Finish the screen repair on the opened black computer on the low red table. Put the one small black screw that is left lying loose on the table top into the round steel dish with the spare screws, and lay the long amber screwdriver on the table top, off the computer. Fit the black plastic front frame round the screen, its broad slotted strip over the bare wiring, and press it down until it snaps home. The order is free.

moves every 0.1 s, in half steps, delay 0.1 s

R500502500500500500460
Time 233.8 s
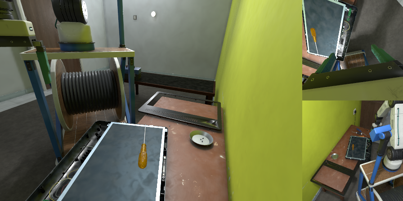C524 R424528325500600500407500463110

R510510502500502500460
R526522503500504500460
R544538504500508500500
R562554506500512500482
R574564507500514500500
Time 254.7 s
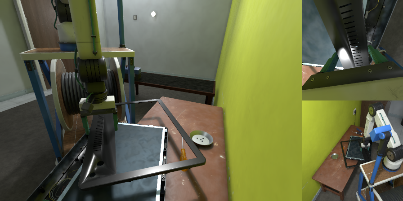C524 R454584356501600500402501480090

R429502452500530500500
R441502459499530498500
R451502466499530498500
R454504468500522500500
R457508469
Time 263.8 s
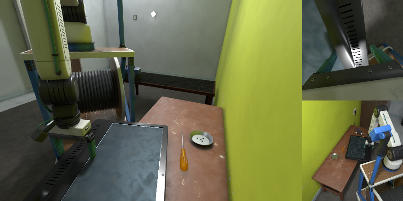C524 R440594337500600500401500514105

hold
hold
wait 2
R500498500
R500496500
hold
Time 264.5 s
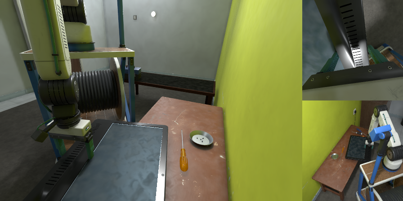C524 R440594337500600500401500514090

hold
R500498500500500500511
R500502500
hold
R498498501
R498482501
R498462501500500500509
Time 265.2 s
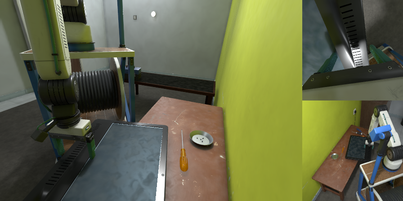C524 R440593337500600500401500514101

R487438501
R475422503
R465420505
R461426507
R469444506
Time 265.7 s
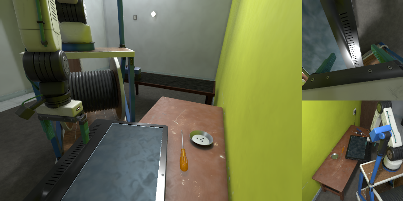C524 R435575338500600500401500514110

R479464503
R491484500
hold
hold
hold
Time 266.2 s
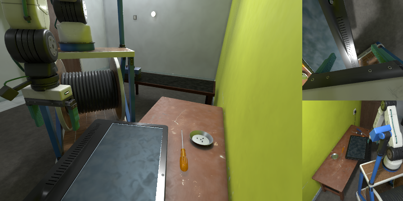C524 R430566339500600500401500514110

hold
hold
hold
hold
hold
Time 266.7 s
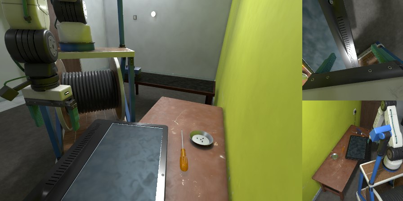C524 R430566339500600500401500514110

hold
hold
hold
hold
hold
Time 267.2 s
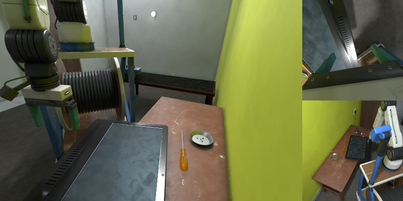C524 R430566339500600500401500514110

done
